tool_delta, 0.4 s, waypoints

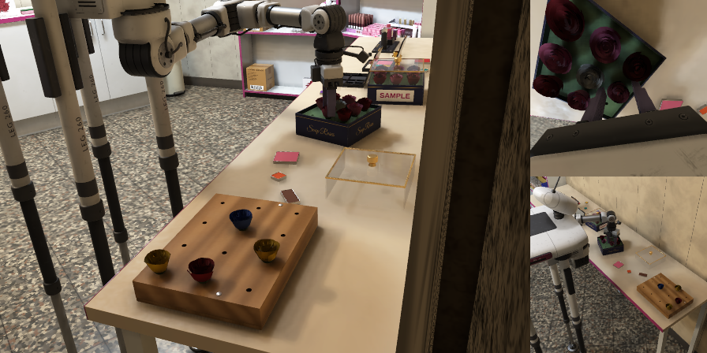R 141 431 1250, 0 100 0, 9 0 -100, 46. Base. Camera 510, -3 44 90, 100 6 0

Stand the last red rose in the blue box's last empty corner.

R500500484499500500501 B500500500
